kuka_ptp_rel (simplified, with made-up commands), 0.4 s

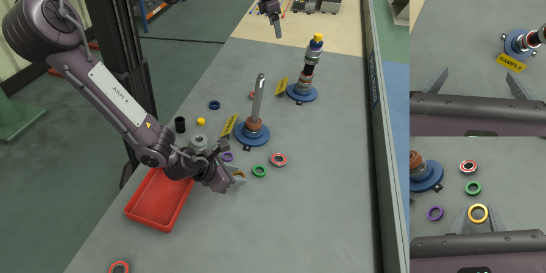R joints 47 50 -109 65 11 24 -119, 503 -253 865, 46 62 -64, 80 -60 -1, 36. L joints -18 -1 9 122 49 -83 -28, 380 363 1021, 30 17 -94, 50 -87 0, 110. Torso joints 945. Base. Camera 648 -691 1477, -35 61 -71, 88 48 -1

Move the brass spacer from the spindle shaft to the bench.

R: PTP_REL {A1 -3.21, A2 -4.23, A3 0.93, A4 -8.09, A5 1.83, A6 3.40, A7 0.58}
R: GRIP(57.1)
L: PTP_REL {A1 -0.03, A2 0.04, A3 -0.06, A4 0.02, A5 0.03, A6 0.00, A7 0.04}
